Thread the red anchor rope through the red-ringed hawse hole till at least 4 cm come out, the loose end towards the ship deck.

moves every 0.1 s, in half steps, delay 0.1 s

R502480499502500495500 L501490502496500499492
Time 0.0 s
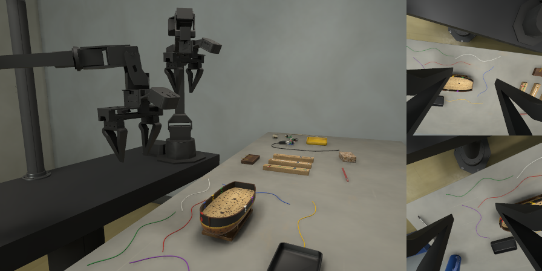C511 R464542397499600499555501584066 L488510461500600501556499583066

R496480495 L502498499496506499500
R488478490 L506510498495518498492
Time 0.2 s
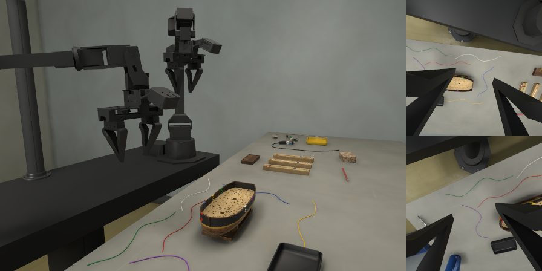C511 R464543397498600499555501584066 L488510460500600501556499583058

R472476474 L507538491495534498500
R454468459 L511570483497552497492
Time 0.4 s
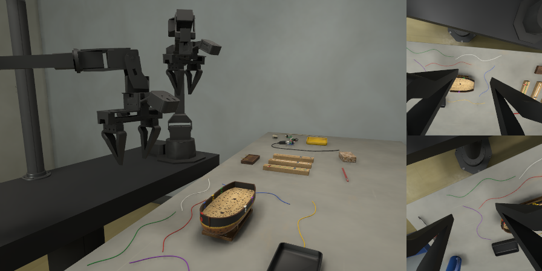C511 R462544396497600499555503584066 L488513460500600501563499578050

R437464442 L515592478499564498500
R422468430 L517600477499570498492
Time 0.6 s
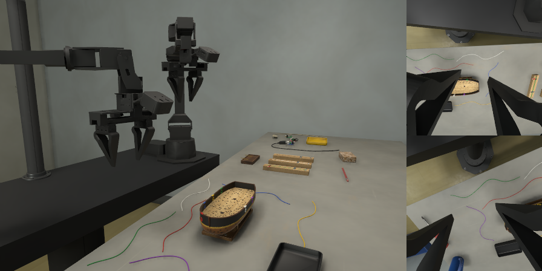C511 R458544392497600499555502584066 L489520458501600501576499565042

R414472427 L519606476499572498500
R415474428 L519606476497574497492
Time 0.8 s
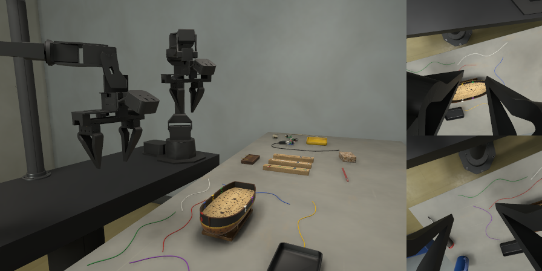C511 R451543386498600499555502584066 L490529456501600501588498548034

R427474439 L521606476497576497500
R445476454 L520606474497576497500
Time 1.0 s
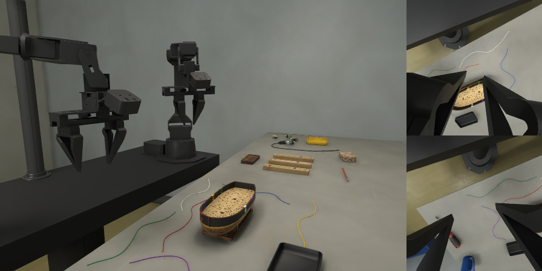C511 R445543381498600499555502584066 L491537454502600500596498527026

R464478470 L520608472497574499500
L517608471498574501500
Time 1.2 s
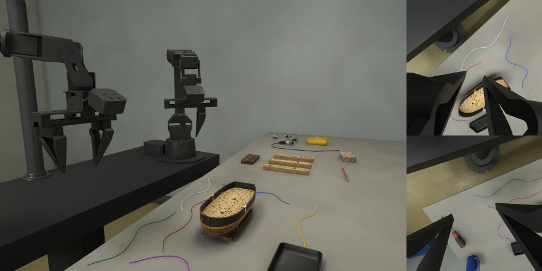C511 R441542378498600500555501583066 L493546452502600500600498505026

L517608471498574501500
L515606471496574501500
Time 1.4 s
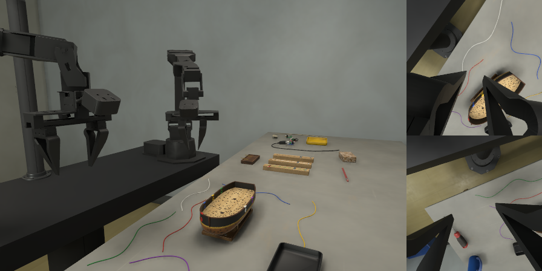C511 R440543377498600499555502583066 L494555450502600500598498483026

L514600474496570501500
L515594476496566501500
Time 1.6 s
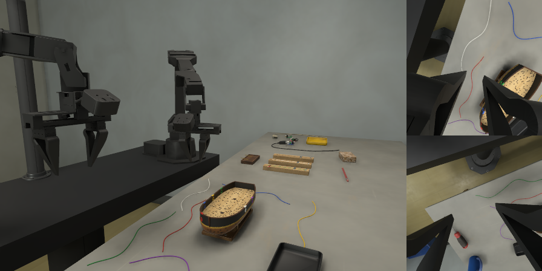C511 R440543377498600499555502583066 L495564448501600499592498462026

L514582480497558499500
L513570483497548499500
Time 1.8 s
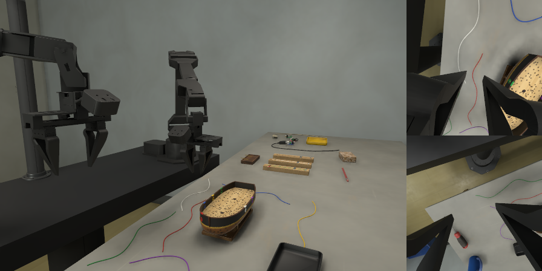C511 R440543377498600499555502583066 L496571446501600498584498446026

L510550488497536499500
L507532491498524501500
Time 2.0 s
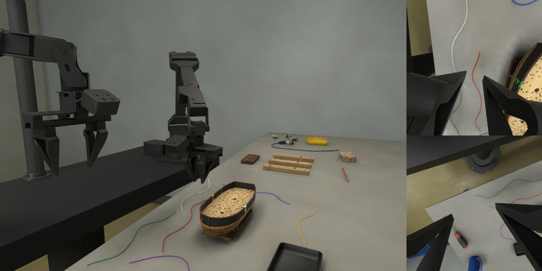C511 R440543377498600499555502583066 L497576445501600498577498436026

L504516494
L503506497
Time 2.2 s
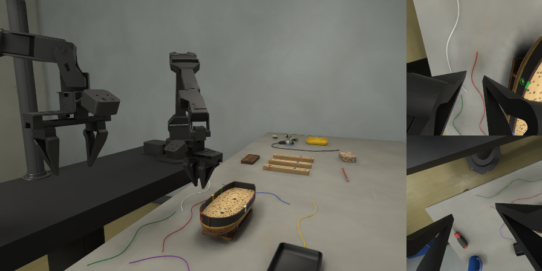C511 R440543377498600499555502583066 L497578445500600498573498432026

hold
hold
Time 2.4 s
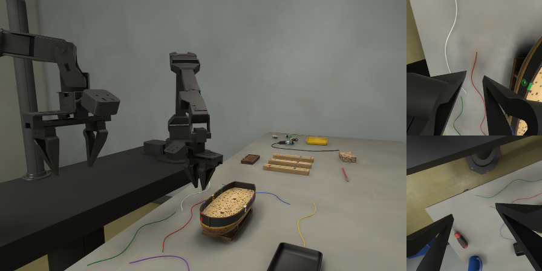C511 R440543377498600499555502583066 L497579445500600498573498432026

L501498497497500499494
L499504496497502499500
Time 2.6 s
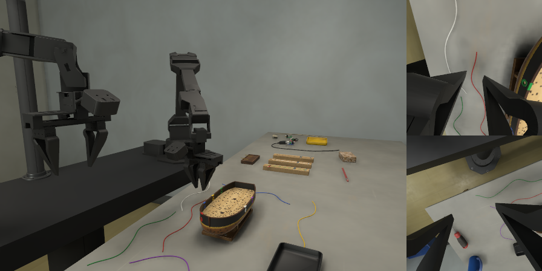C511 R440543377498600499555502583066 L497579445500600498573498432022

L499514496
L494524496499504498500
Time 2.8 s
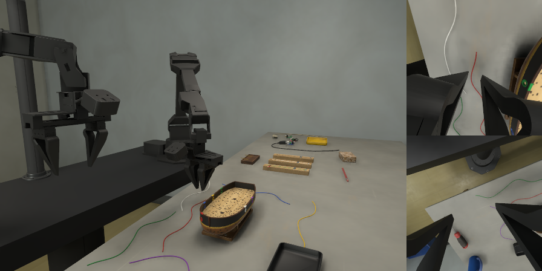C511 R440543377498600499555502583066 L497580445501600498573498432020

L492532494499504496500
L492538494
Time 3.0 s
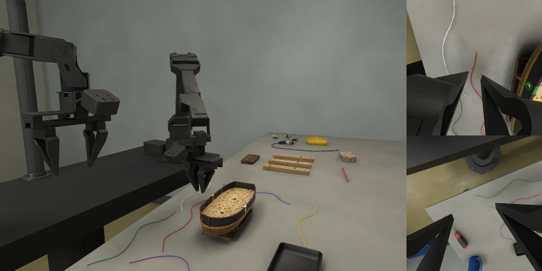C511 R440543377498600499555502583066 L497583445501600498572498431020

L494540496
L497538499
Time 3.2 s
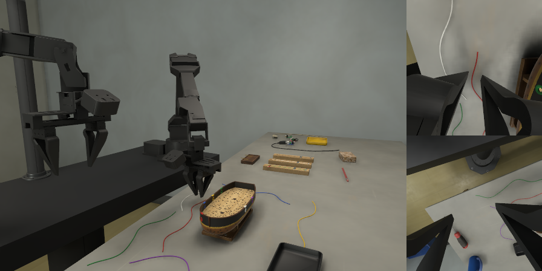C511 R440543377498600499555502583066 L496586445502600498572497431020

L500534500
L499524498
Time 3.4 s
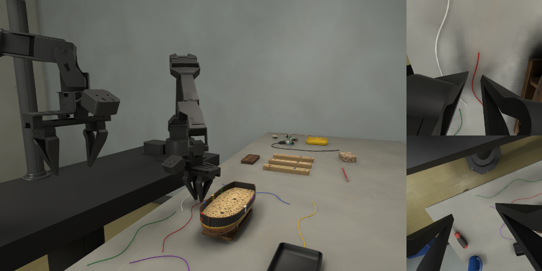C511 R440543377498600499555502583066 L496589445502600498572497430020

L499514498
L499508498
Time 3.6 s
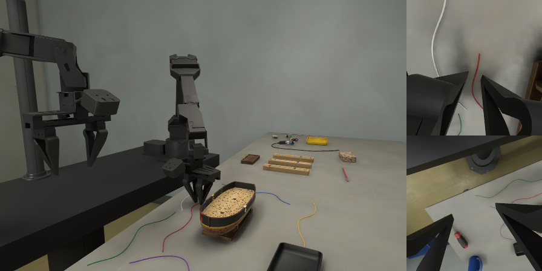C511 R440543377498600499555502583066 L496590445502600498572497430021

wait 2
L499506498
L499502498498500501479
hold
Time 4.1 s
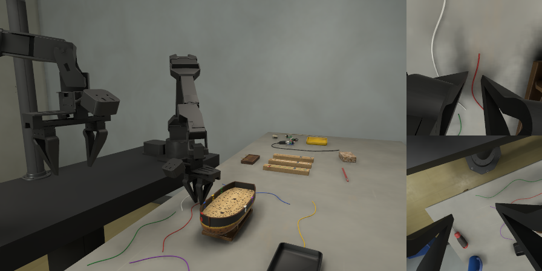C511 R440543377498600499555502583066 L496590445502600498572498430011

L504502492497500499500
R503488501501500496500 L501486491496500499505
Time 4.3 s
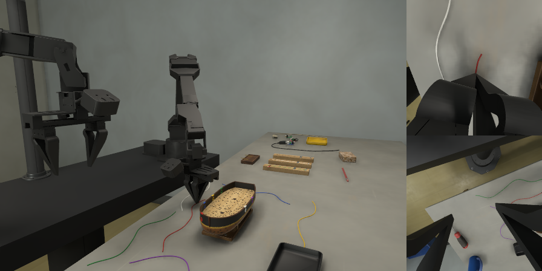C511 R440543377498600500555502583066 L495590445501600499571498430000

hold
hold
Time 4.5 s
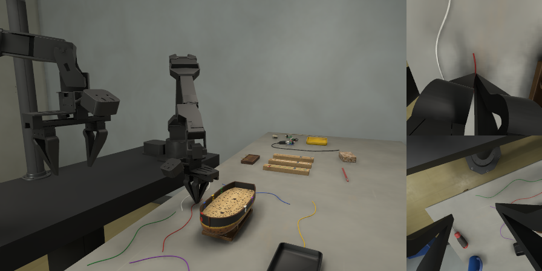C511 R440543377498600500555502583066 L495590445501600499571498430001

hold
hold
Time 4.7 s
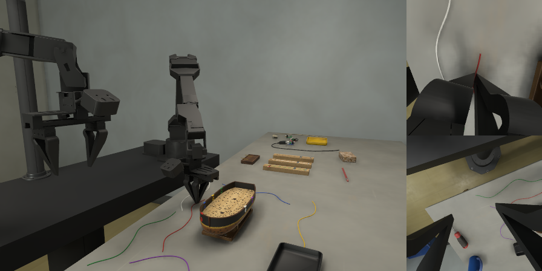C511 R440543377498600499555502583066 L495590445501600499571498430001

L502468487493502498500
L501448480491504499500
L502424476491510499500
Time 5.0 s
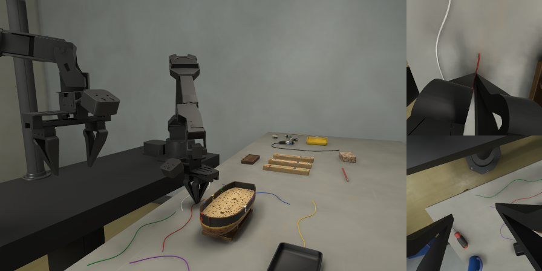C511 R440543377498600499555502583066 L495590446501600499571498429001

L501406468490516497500
L499404467490522497500
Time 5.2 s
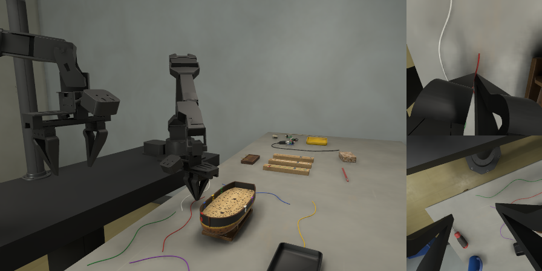C511 R440543377498600499555502583066 L495585445501600499568498427001

L497410467490524497500
L496426472491522499500
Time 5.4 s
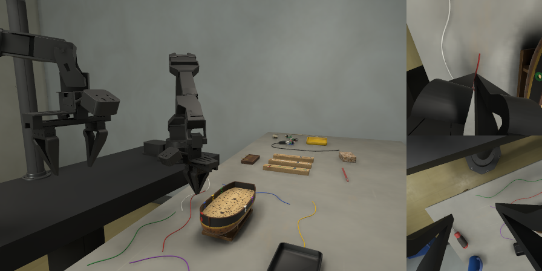C511 R440543377498600499555502583066 L495580443502600498563498422001

L498440475491516499500
hold
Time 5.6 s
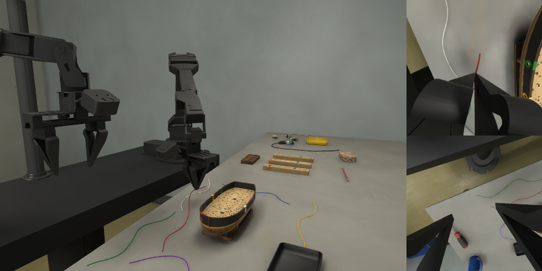C511 R440543377498600499555502583066 L495577442501600498559498419001

hold
hold
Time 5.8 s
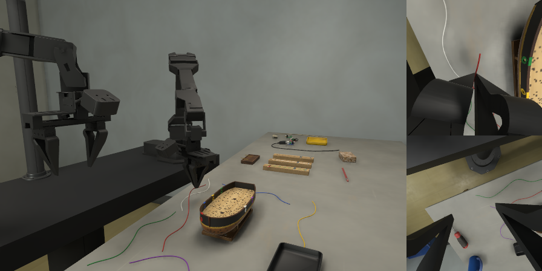C511 R440543377498600499555502583066 L495577442501600498558498418001

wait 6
L496468472492502494500
L494466453492504490500
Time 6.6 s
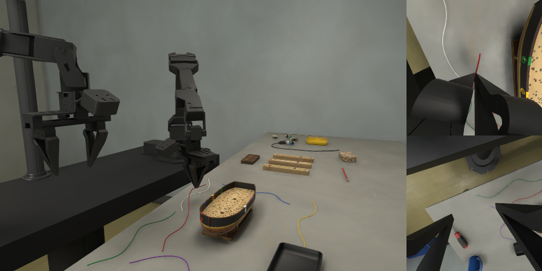C511 R440543377498600499555502583066 L495577442501600498558498418001

L486452426490508483500
L480444407486514478500
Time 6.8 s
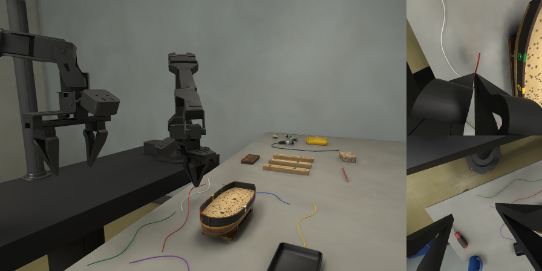C511 R440543377498600499555502583066 L494574438504600497557495418001

L479434393482516474500
L479428387480518473500
